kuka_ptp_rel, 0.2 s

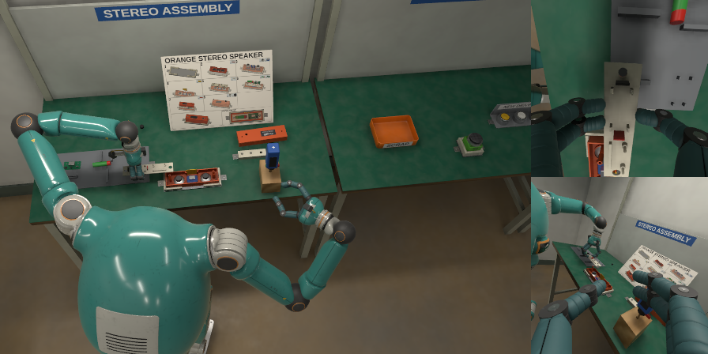R joints 14 41 75 122 137 -93 31, 291 -374 245, 48 87 -7, 80 -41 43, 35, tips 0 -26 145, 12 25 146, -12 25 146. L joints 123 74 -85 130 -80 80 98, 399 156 63, -1 0 -100, 96 27 -1, 34, tips 0 27 130, 12 -24 131, -12 -24 130. Torso joints 346. Base. Camera -468 -360 1591, 51 3 -86, 14 -99 5

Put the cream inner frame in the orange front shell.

R: GRIP(35.0)
L: PTP_REL {A1 1.73, A2 -8.69, A3 0.25, A4 -3.92, A5 0.36, A6 0.28, A7 5.02}
L: GRIP(19.6)
